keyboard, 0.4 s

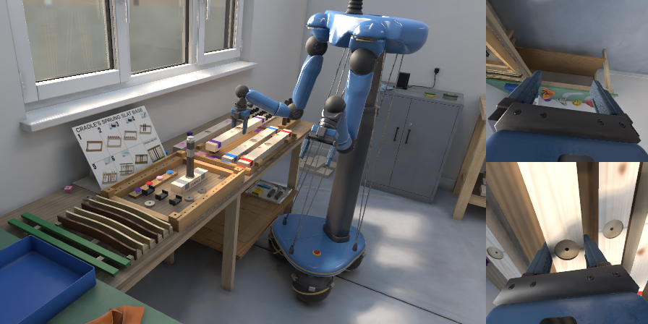R 28 713 2001, -1 100 0, 88 1 -47, 58. L 310 549 1278, -31 81 -49, 84 0 -54, 94. Base. Camera 790, 3 41 91, 100 -7 0

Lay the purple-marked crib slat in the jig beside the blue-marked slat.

R> d4 f12 s2 x10
